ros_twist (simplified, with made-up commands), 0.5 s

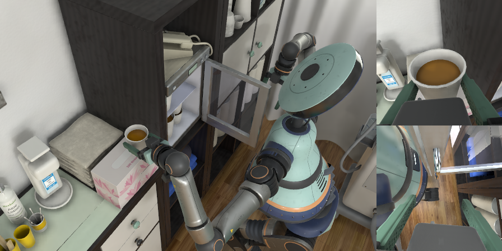R 198 -131 193, 8 30 -95, 97 -23 1, 80. L 439 423 329, 89 -26 -39, -28 -96 -1, 64. Camera -102 974 1230, 36 -57 -74, -84 -54 2

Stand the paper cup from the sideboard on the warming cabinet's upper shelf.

right_twist: {linear: {x: 0.000, y: 0.000, z: 0.000}, angular: {x: 0.00, y: 0.00, z: 0.00}}
right_gripper: {position: 0.080}
left_twist: {linear: {x: -0.083, y: -0.220, z: -0.007}, angular: {x: 0.01, y: 0.00, z: -0.17}}
left_gripper: {position: 0.062}
